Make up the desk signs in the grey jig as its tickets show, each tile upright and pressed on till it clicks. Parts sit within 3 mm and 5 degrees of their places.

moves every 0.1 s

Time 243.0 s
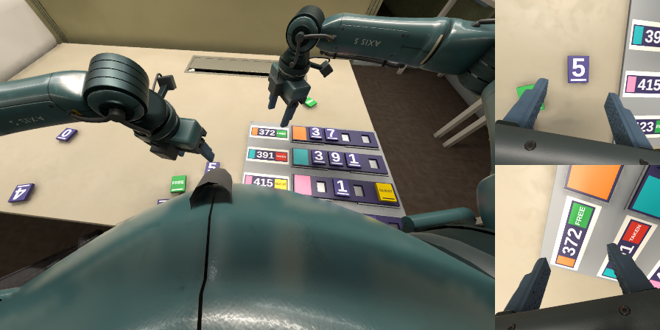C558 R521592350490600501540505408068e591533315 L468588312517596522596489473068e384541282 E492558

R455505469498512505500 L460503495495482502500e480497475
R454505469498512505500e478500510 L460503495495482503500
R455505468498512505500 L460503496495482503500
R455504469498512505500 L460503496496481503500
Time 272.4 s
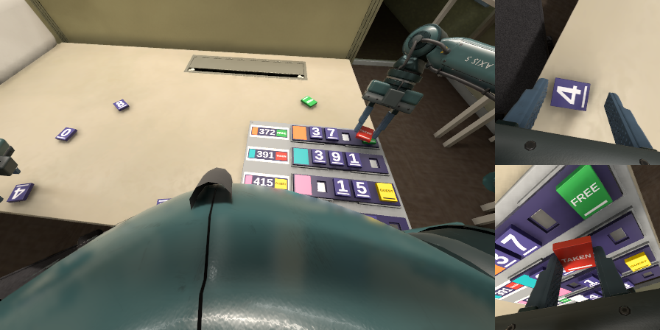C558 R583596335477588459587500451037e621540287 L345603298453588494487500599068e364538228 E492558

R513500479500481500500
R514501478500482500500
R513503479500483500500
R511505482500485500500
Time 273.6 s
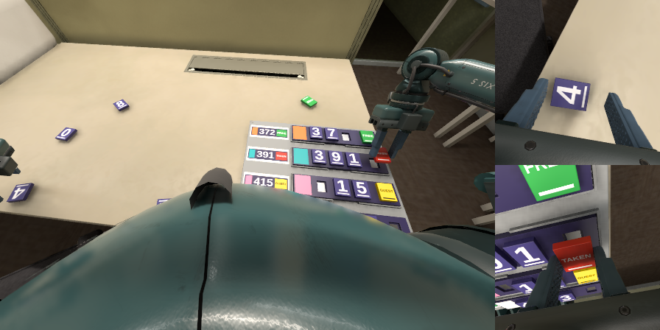C558 R591601320495588453599499489037e625540279 L345603298453588494487500599068e364538228 E492558

R498514493
R498512496
R499508499
R500505500
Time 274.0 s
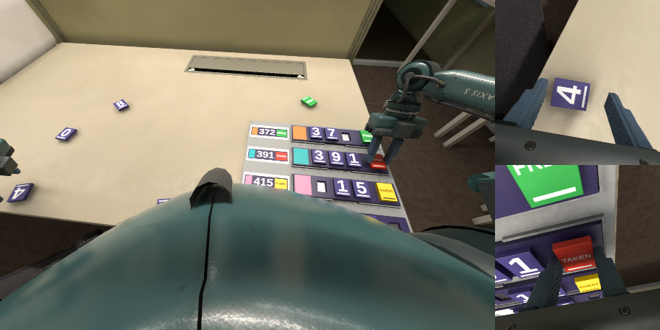C558 R591606319495588453599499488037e625541279 L345603298453588494487500599068e364538228 E492558

R500505499
R500508499
R501512498
R502518497
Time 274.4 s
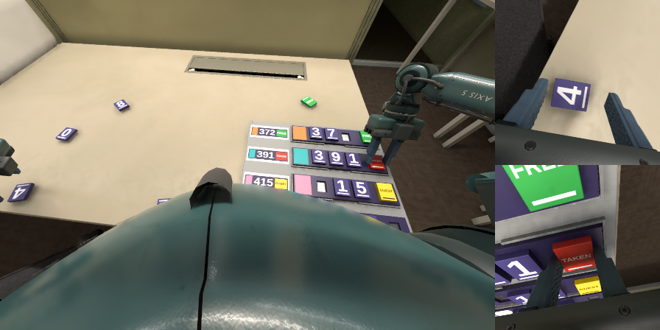C558 R591607319495588453599500489037e625542279 L345603298454588494487500599068e364538228 E492558

R502519497
hold
hold
R501510499
R500502500
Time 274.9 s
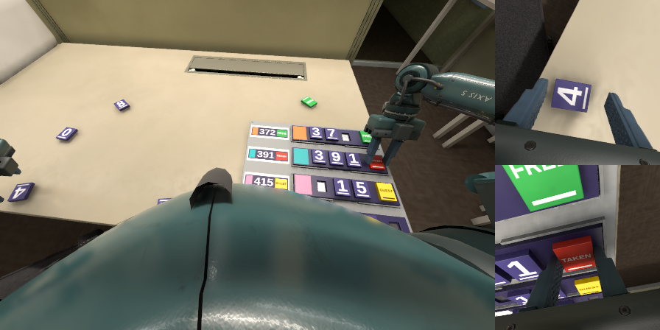C558 R591607319495588453599500489037e625542280 L345603298454588494487500599068e364538228 E492558

R500499500
R500498500
R500498500
hold
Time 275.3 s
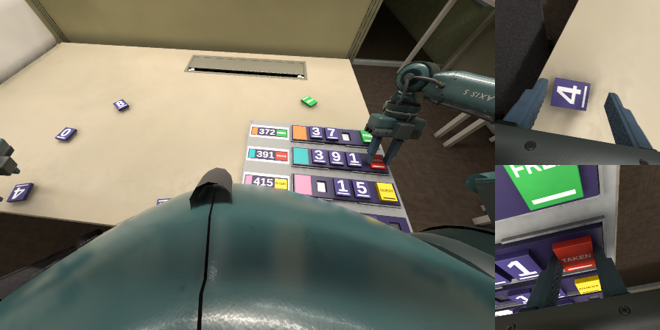C558 R591606319495588453599500488037e625541279 L345603298453588494487500599068e364538228 E492558

hold
R500498501
R500497501
hold
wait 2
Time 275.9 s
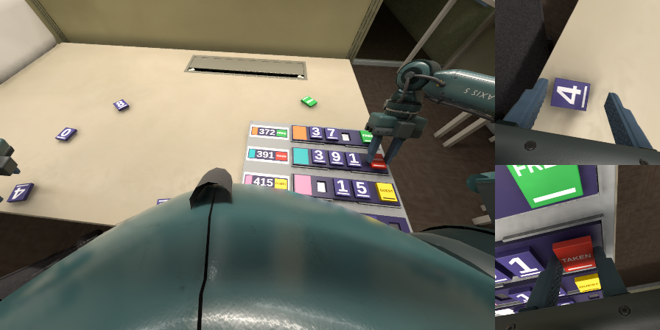C558 R591605319495588453599499488037e625541279 L345603298453588494487500599068e364538228 E492558

R500496499
R500491500
R501487505
R501487509e497495508
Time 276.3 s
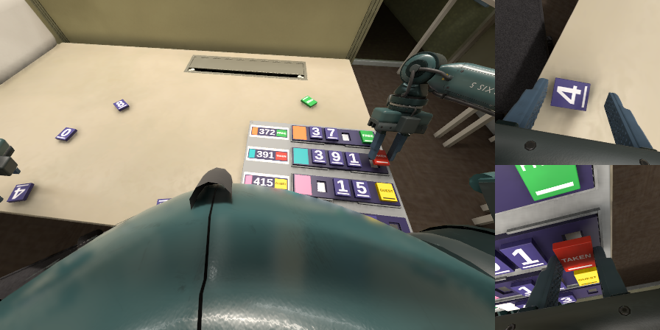C558 R591602320495588453599499488037e625541279 L345603298453588494487500599068e364538228 E492558

R500492507
hold
R501500500
hold
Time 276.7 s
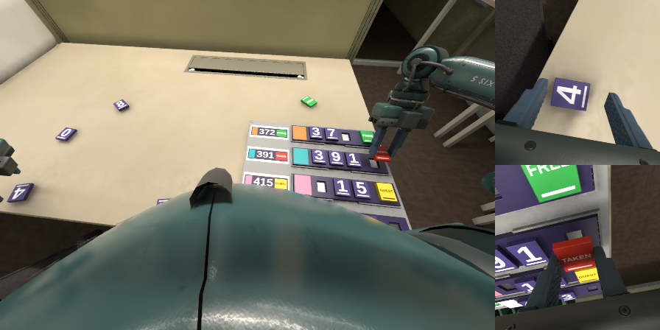C558 R591600322495588453599500488037e624539280 L345603298453588494487500599068e364538228 E492558

R500501499
R499507496
R500512493
R500513494
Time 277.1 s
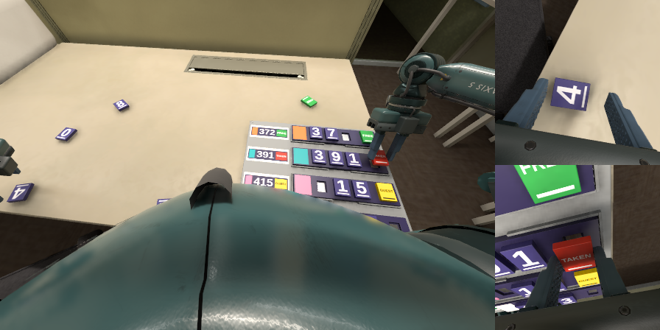C558 R591603320495588453599499488037e625540279 L345603298453588494487500599068e364538228 E492558

R500511496
R499508498
R500505500
R500504500
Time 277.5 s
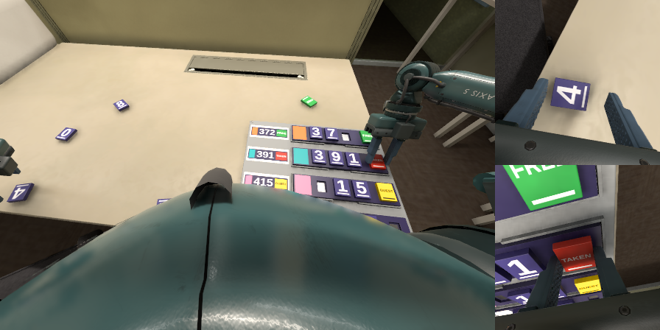C558 R591606319495588453599499488037e625541279 L345603298453588494487500599068e364538228 E492558

R500504500
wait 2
R500502500
R500501500500500500510
R500500500
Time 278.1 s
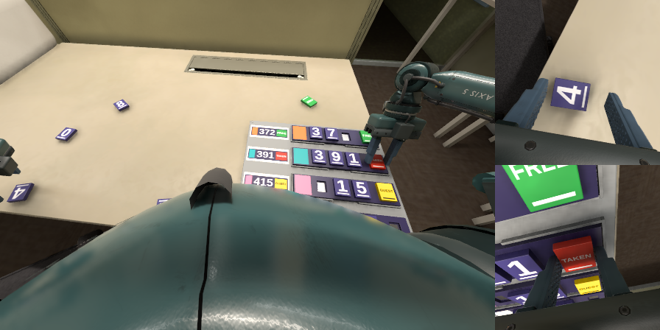C558 R591607319495588453599500489044e625541279 L345603298453588494487500599068e364538228 E492558

hold
hold
R500499500
R500494500
R500489499
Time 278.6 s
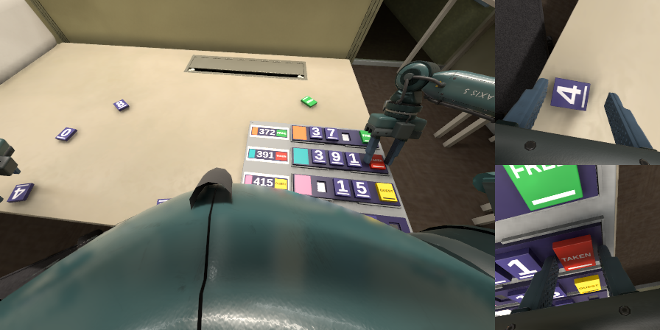C558 R591605319495588453599500488047e625540279 L345603298453588494487500599068e364538228 E492558

R500491498
R500497498
hold
hold
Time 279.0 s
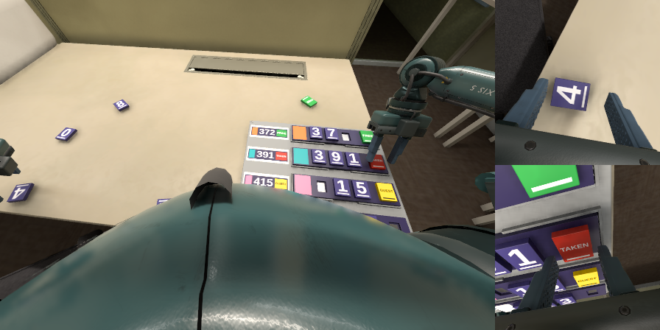C558 R591603318495588453599500488047e625540278 L345603298453588494487500599068e364538228 E492558

R500500500500500500467
hold
hold
hold
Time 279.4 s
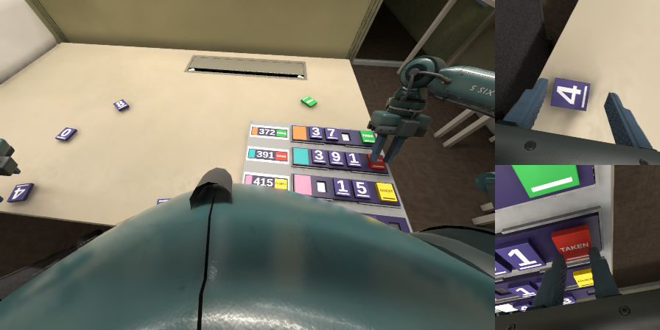C558 R591603318495588453599500488023e625540278 L345603298453588494487500599068e364538228 E492558

hold
hold
hold
R500502500
R500504500
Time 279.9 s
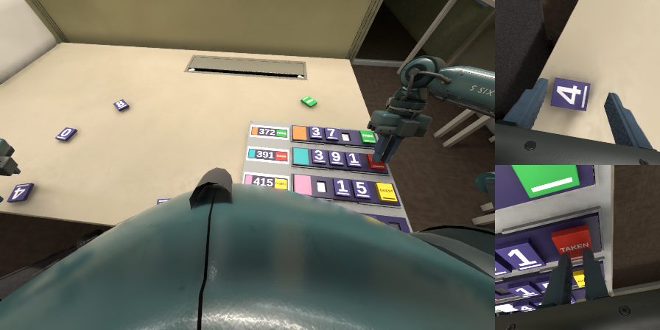C558 R591603318495588453599500488014e625540278 L345603298453588494487500599068e364538228 E492558

R500505500
R500504500
hold
hold
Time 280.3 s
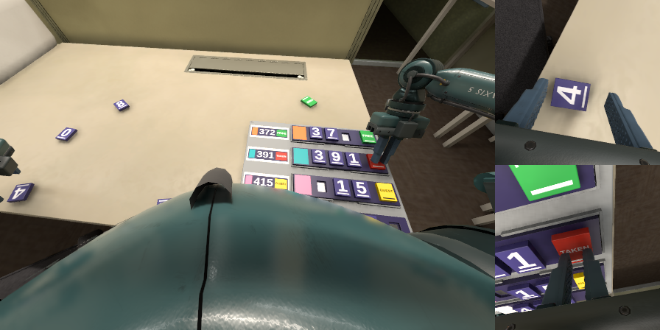C558 R591604318495588453599500489014e625540278 L345603298453588494487500599068e364538228 E492558

R502512498
R503519497501500499500
R503519497
R503519497
hold
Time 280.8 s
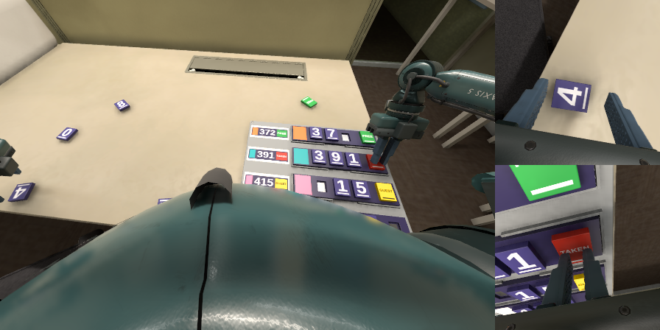C558 R592605319495588454599500489014e626540279 L345604298454588494487500599068e364538229 E492558

hold
R502510498499500499500 L502506500500498500500
R501502500 L503513498500497500500
R500500500 L502515498
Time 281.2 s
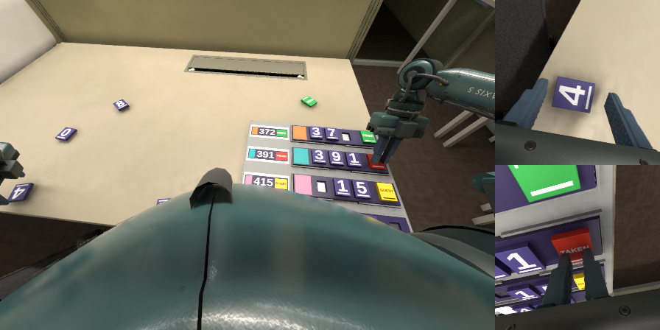C558 R591604318495588453599499489014e625540278 L345607297454588493484500599068e364538228 E492558

L501513498500499500500
R500501499500500500500 L500509499
R500499499 L500505500500500500460
R500494500 L500503500500500500460
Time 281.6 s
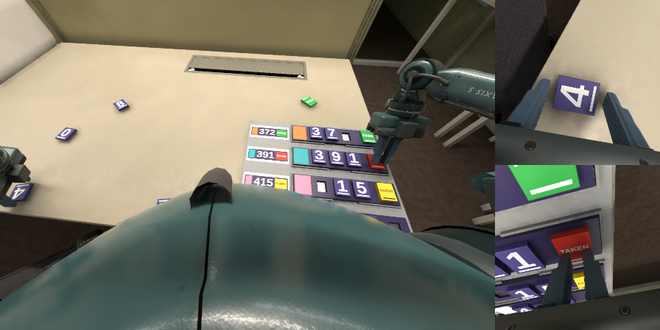C558 R591604318495588452599499489014e625540278 L345610296454588492484500599059e364539229 E492558

R500486502501500500500 L500500500500500500460
R497480508505500499500 L500492500500500500460
R494478515510500499500 L502482500500501500490
R492480520514500499500 L510473500498504498490
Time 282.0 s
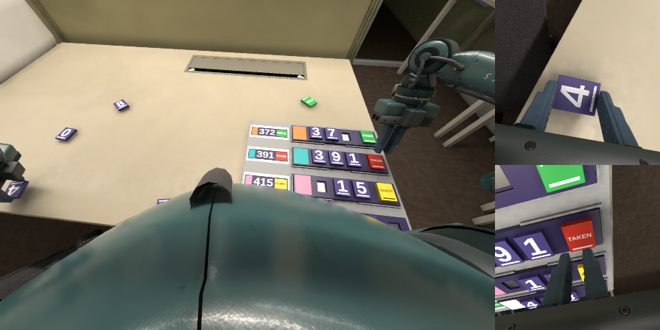C558 R590597321496591459599499489014e626539277 L346607297454588493484500599048e364538228 E492558

R491484523516500499500 L520469500495508497490
R491487525517500498500 L529477500494513495500
R491489524516500498500 L532488500493514494500
R494494514510500499500 L521495500495509496500
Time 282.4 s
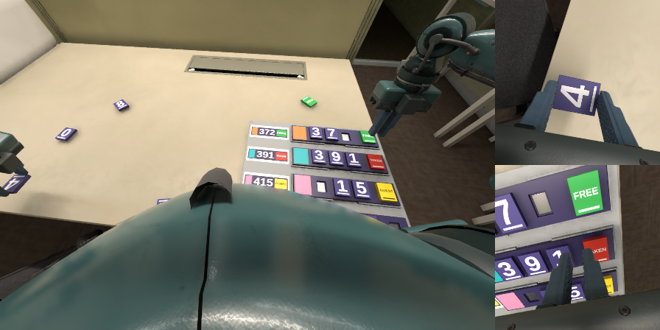C558 R586590332499599484599499488014e626537277 L358597297459591492503510600048e364537228 E492558

R498499505
L501500500
hold
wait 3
R501501499
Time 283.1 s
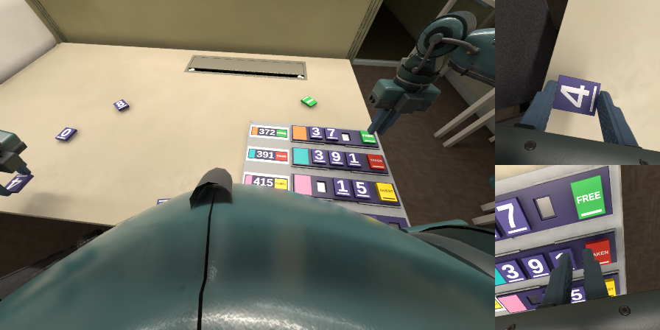C558 R585590333499599486599500488014e626537277 L359597297460591492504510599048e364537228 E492558

hold
R500501500
hold
hold
R497496508506500500500 L516500501497507498500
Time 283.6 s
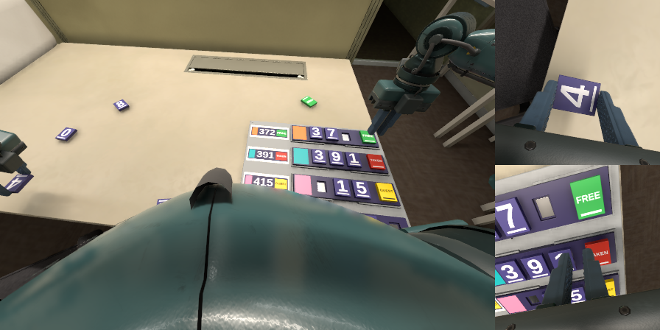C558 R585590333499599486599500488014e626537277 L359597297460591492505511599048e364537228 E492558

R494493515511500499500 L532500501494514495500
R494493515510500499500 L538500500493517494500
R496495511507500499500 L538500500494517493500
R498498506 L537500500494517493500e499498512
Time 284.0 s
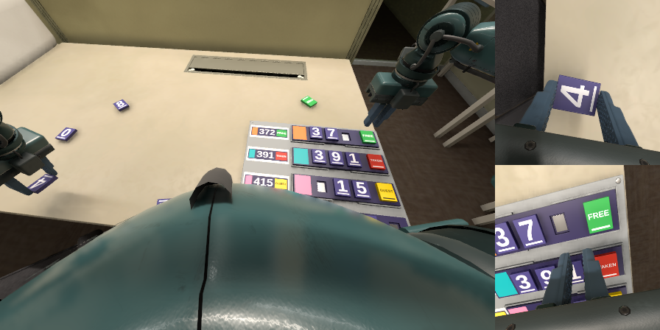C558 R583588338500600499599500488014e626537278 L374597297466594493527517595048e364538232 E492558

R499500501501500500500 L537500501494517493500
R500500500 L537500501495517493500
L537500500495517493500
L537500501495517494500
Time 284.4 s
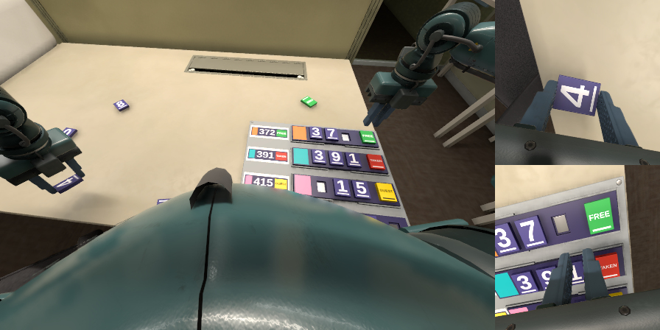C558 R583588339500600500599500488014e626537278 L392597298475596493555521581048e364538238 E492558

L537500501496517494500
L537500500496517494500
L537500500496518493500
L537500501497518493500
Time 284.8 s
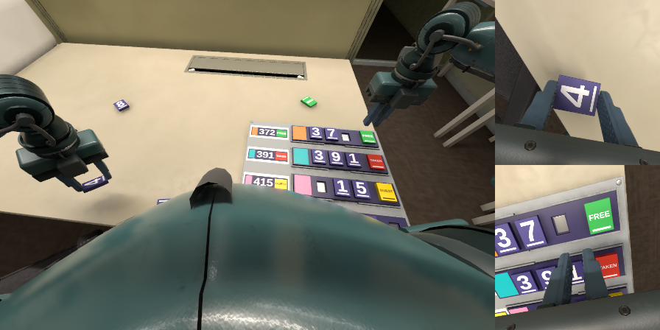C558 R583588339500600500599500488014e626537278 L408597298482598493577519562048e366539246 E492558

L537500501497517493500
L537500500497517494500e507499524
L537500501498518494500e508500524
L537499501498518493500
